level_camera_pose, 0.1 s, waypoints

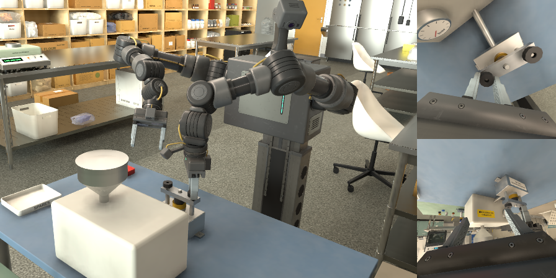R -177 473 1209, -2 68 -73, 100 8 5, 80. L -16 543 1020, 0 100 0, -16 0 99, 29. Base. Camera 1516, 2 34 94, 100 -5 0
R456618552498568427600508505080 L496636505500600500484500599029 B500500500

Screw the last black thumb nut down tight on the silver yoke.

R456618552498569428600508504080 L496636505499600499515501599020
